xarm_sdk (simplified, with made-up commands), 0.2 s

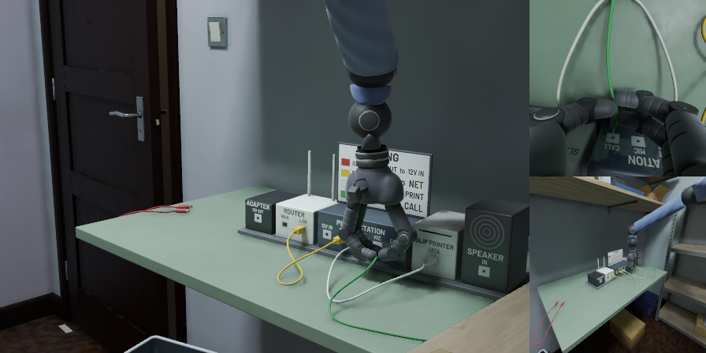R 820 -401 43, 5 -7 -100, -25 97 -9, 0, tips 0 -14 159, 15 5 159, -15 9 160. Base. Camera -68 -1240 474, 58 78 -22, 80 -60 0
arm.set_servo_cartesian([819.6, -401.1, 42.9, -175.1, 1.7, -165.5])
arm.set_gripper_position(0)
arm.move_thumb(0.0, -14.2, 158.9)
arm.move_index(15.2, 4.9, 159.3)
arm.move_middle(-15.2, 8.9, 160.0)
base.move(0.0, 0.0, 0.0)

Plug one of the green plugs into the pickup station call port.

arm.set_servo_cartesian([826.4, -399.2, 44.0, -174.7, -0.5, -166.0])
arm.move_thumb(0.0, -9.1, 155.9)
arm.move_index(15.2, 2.1, 157.6)
arm.move_middle(-15.2, 4.1, 157.9)
base.move(-0.1, -0.1, 0.0)
